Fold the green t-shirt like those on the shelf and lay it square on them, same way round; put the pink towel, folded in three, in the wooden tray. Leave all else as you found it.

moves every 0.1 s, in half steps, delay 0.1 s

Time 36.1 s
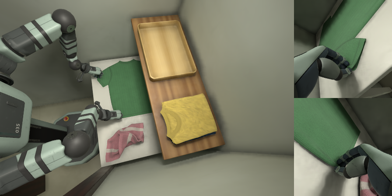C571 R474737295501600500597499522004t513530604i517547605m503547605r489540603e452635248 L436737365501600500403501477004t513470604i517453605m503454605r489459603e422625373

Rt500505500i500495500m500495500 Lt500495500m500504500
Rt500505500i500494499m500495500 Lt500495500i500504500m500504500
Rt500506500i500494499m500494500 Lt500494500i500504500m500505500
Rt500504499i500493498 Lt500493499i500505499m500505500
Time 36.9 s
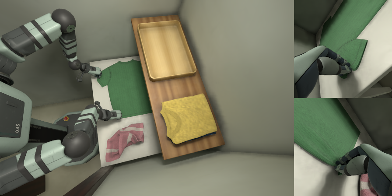C571 R474737296501600500597499523000t512532605i518543606m503541605r490538603e452635248 L436737365501600500403501477000t513467606i518457606m503459606r490461602e422624373

R497504497 L496502499t506456475i498525487m502513493
hold
hold
L499502499t507467478
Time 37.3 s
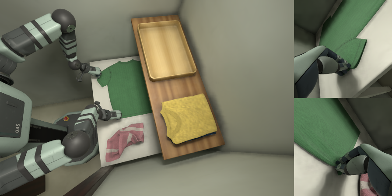C571 R474737295500600500597500522000t512533605i518543606m503541605r490538603e452635248 L436737365501600500403501477000t511456603i518459605m503464603r490461602e422625373

Lt507468479
hold
L496504499
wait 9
L496498499
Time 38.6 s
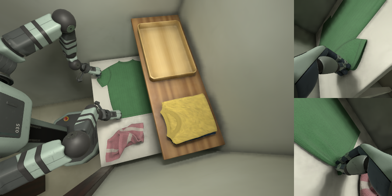C571 R474737295500600500597500522000t512533605i518543606m503541605r490538603e452635248 L436737365501600500403501477000t510454602i518460605m504468601r490461602e422625373

R499502499 L497494500
R499498499 L501488499
R500496497 L503480497
R501492496 L504474498499502501500t508472481
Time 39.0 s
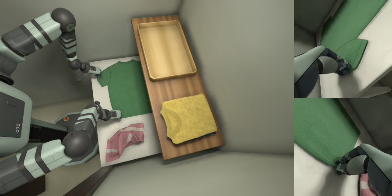C571 R474737296500600500597500522000t512534605i518543606m503541605r490538603e452634248 L436735365500600500403500477000t510453602i518461604m504468601r490461602e422622373

R500490497 L504472501
R500488497 L504472501
R501488499 L506474500
R503490500 L510474501t502510503i500498501m499491504r500496500
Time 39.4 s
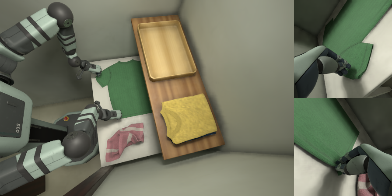C571 R474734295500600500597500522000t512534605i518543606m503541605r490538603e452633248 L438729366500600500402500478000t510452602i518461604m504468601r490461602e422615372

R503490500 L511474502t502511503
R504490498 L513474501m499491504r500497500
R503490500 L513476501
R503490500 L514476502t501505501i500502500m499492505
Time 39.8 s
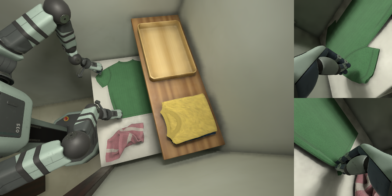C571 R475733296500600500597500522000t512534605i518543606m503541605r490538603e453632247 L440725366500600500402500478000t511456602i518458605m504467600r490458602e422610371

R504490498 L516478503t500506501i500501500
R504490498 L519478503t500507501i501500500m498492505
R506492500 L519480503t500505501
R506492500 L517484502t499506501i501499500
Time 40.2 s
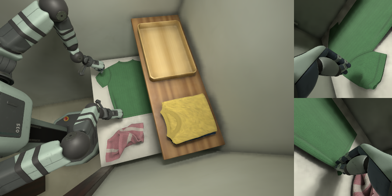C571 R477731296500600500597500523000t512534605i518543606m503541605r490538603e453630247 L445719367500600500403499478000t511456601i519459605m504468600r490458602e423603367

R506494500 L514488502
R503494500 L510490501m497492506
R501496499 L506492500t498505501i501498501
hold
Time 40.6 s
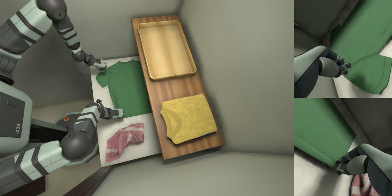C571 R478730296500600500597500522000t512534605i518543606m503541605r490538603e453629247 L447718368499600500403499478000t511457601i519460605m504469600r490458602e423601366

L501498499i502498501
Lt498505501
Lt497505500m496491505
L497498497
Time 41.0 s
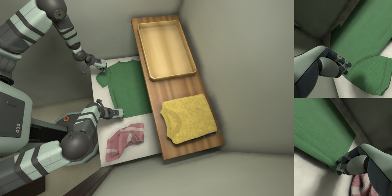C571 R478730296500600500597500522000t512534605i518543606m503541605r490538603e453629247 L448718368500600500403499478000t512457600i521460605m504468601r490458602e423601366

Lt497504500
Lt496505501i501498501
L494500497t496511502i502493502m495486507r499494501
L493504496t496524503i503482503m495476507r499484501
L488510495t496532502i502473503m495467507r500481500
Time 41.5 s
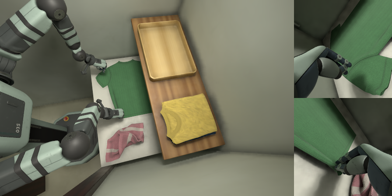C571 R478730296500600500597500522000t512534605i518543606m503541605r490538603e453629247 L447718368499600500403499478000t513458599i522457606m504468600r489455603e423602366

L487512494t495529502i500478502m497472504r499481500
L483516492t499516500i499484500m499484501r500489499
L481520491t501506501i498493499m500493500r501495499
L481522491t502501501i498496498r501497499
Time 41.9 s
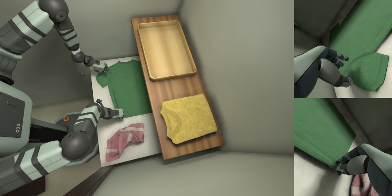C571 R478730296500600500597500522000t512534605i518543606m503541605r490538603e453629247 L444721367499600500403499478041t508489602i522435609m500435607r488435603e423606368

L483524492t502500501i498497498
L486524495i498497498
L486524495t502500501i498499498
L487526494r501500500
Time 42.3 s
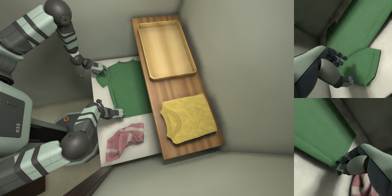C571 R478730296500600500597500522000t512534605i518543606m503541605r490538603e453629247 L441727366499600500403499478044t510489603i519432607m500434607r489433602e423613370

L488526495t501499501
L490522496
L493518496
L496514496
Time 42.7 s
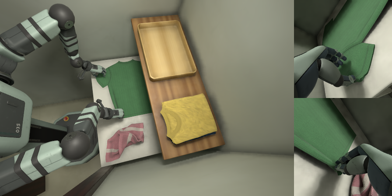C571 R478730296500600500597500522000t512534605i518543606m503541605r490538603e453629247 L439733365499600500402499478043t512489604i518433606m500434607r489433602e424619371

L497510497
L497504497t501500500
hold
hold
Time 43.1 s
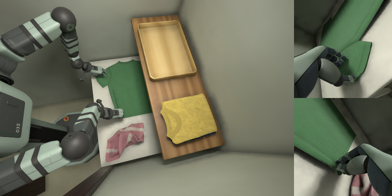C571 R478730296500600500597500522000t512534605i518543606m503541605r490538603e453629247 L439735365500600500402500478042t512488604i518433606m500434607r489433602e424621371

hold
L499502499
hold
L499502499m500500499
L499502499m501500499
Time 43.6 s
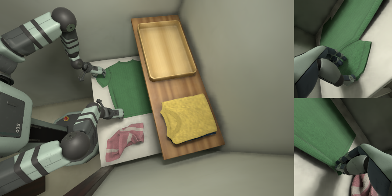C571 R478730296500600500597500522000t512534605i518543606m503541605r490538603e453629247 L439735365500600500402499478042t512488604i518433606m500434607r489433602e424621371

L497504497
L497504497
L499502499m501499499
L499502499
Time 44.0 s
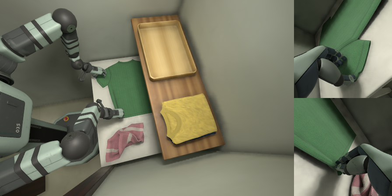C571 R478730296500600500597500522000t512534605i518543606m503541605r490538603e453629247 L439736365500600500402500478042t512488604i518433606m501434606r490433602e424622371

L497502497
L497502497m501500500
L499504499m502500500
Li499501499
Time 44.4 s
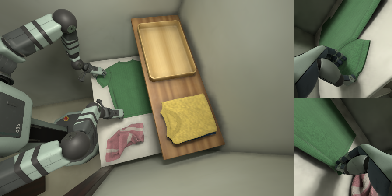C571 R478730296500600500597500522000t512534605i518543606m503541605r490538603e453629247 L439737365500600500403500478043t512488604i518433606m502433605r490433602e424623371

hold
hold
Lt500499500i500501500m500501500r500501500
Lt500495500i500505500m500504500r500505500
L500502500
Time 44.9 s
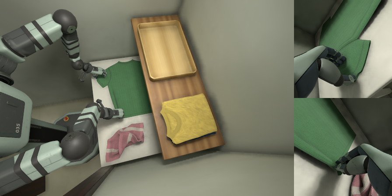C571 R478730296500600500597500522000t512534605i518543606m503541605r490538603e453629247 L439737365500600500403500478042t512488604i517434605m504434605r490433602e424623371

Lm500504500r500505500
L501504499t500496500i500504500m500504500r500505500
L503502500i500504500m500504500r500505500
L503502500t500496501m500504501r500505500
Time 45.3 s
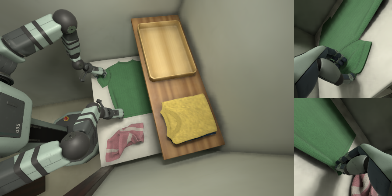C571 R478730296500600500597500522000t512534605i518543606m503541605r490538603e453629247 L440737365500600500402500478032t512483604i517439605m504440605r490441602e424623371

L503504500i500504500m500504500r500505500
L503502500t500496500i500504500m500504500r500505500
Lt500494499m500504500r500505500
L503504500t500493499i500504500m500504500r500505500
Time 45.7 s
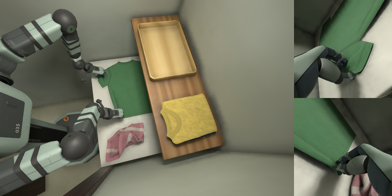C571 R478730296500600500597500522000t512534605i518543606m503541605r490538603e453629247 L441737365500600500402500478025t512481605i517443605m504445605r490446602e425622370

L503502500i500504500m500504500r500505500
L503502500m500504500r500505500
L503502500t500496500i500504500m500504500r500505500
L503502500m500504500r500505500
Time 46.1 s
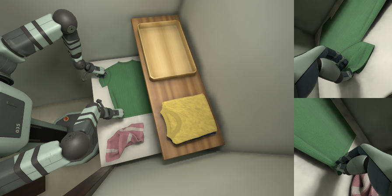C571 R478730296500600500597500522000t512534605i518543606m503541605r490538603e453629247 L442737366500600500403500478016t512477604i517448605m504449605r490452602e425622370

L503502500t500496500i500503500m500504500r500505500
L503502500t500496500i500504500m500504500r500505500
Lt501495500m500504500r500505500
L500502500i500504500m500504500r500505500
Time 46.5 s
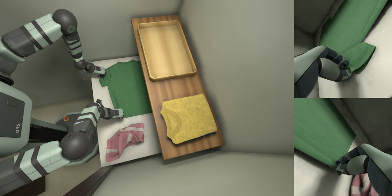C571 R478730296500600500597500522000t512534605i518543606m503541605r490538603e453629247 L443737366500600500403500478009t512474604i517451605m504453605r490457602e425622370

Lt500495500i500504500m500504500
Lt500494500i500504500m500505500
Lt500494500i500505500m500505500
Lt500498500i500505500m500505500
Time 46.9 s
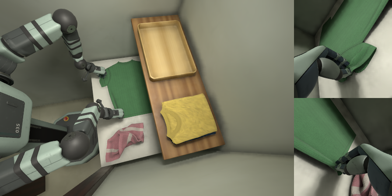C571 R478730296500600500597500522000t512534605i518543606m503541605r490538603e453629247 L443737366500600500403500478004t512472606i518454606m503457606r490462602e425621370

Lt500498499i500506499m500506499
Li500507498m500502499
Lt501487497i500505498m500503498
Lt502480494i499507497m501504497
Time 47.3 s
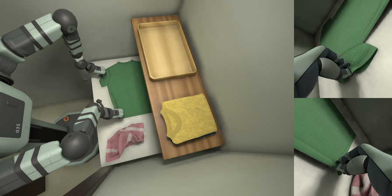C571 R478730296500600500597500522000t512534605i518543606m503541605r490538603e453629247 L444737366500600500403500478003t512474605i518458605m503459606r490462602e425621370

Lt502475492i498509496m501506497
hold
Li499510496
hold
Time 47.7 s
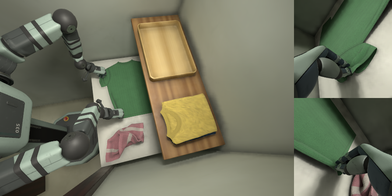C571 R478730296500600500597500522000t512534605i518543606m503541605r490538603e453629247 L443737366500600500403499478002t512471606i516457606m504458606r490462602e425621370

Lt503477491
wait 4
L499498499
L500494500
L501486499
L501478499501500499500
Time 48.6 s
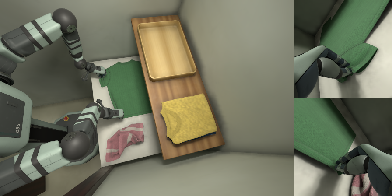C571 R478730296500600500597500522000t512534605i518543606m503541605r490538603e453629247 L444736366499600500402499478002t512471606i517457606m504458606r490462602e425620370

R498496496 L504474498
L506470500
R500498497 L510470501
R501498499 L510470501
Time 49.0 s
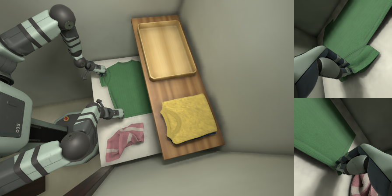C571 R478730296500600500597500522000t512534605i518543606m503541605r490538603e453629247 L445730366500600500403500478002t512471606i517457606m504458606r490462602e425614369

L510470501
R500496497 L511472502
R501494499 L514474502
R501494499 L516474501
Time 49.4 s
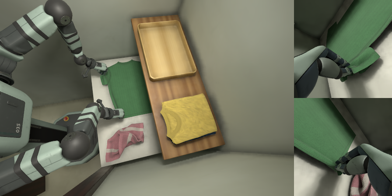C571 R479729296500600500597500522000t512534605i518543606m503541605r490538603e453628247 L448724367500600500403500478002t512471606i517457606m504458606r490462602e424607367

R503494500 L517474502
R504494498 L519476503
R506494500 L520478505
R507494498 L521480503
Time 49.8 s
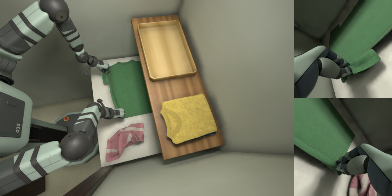C571 R480728296500600500597500522000t512534605i518543606m503541605r490538603e453628246 L452719368500600500403500478002t512471606i517457606m504458606r490462602e424602365

R507492498 L523482504
R508494500 L524484503
R507496501 L526486504
R507496501 L527490506
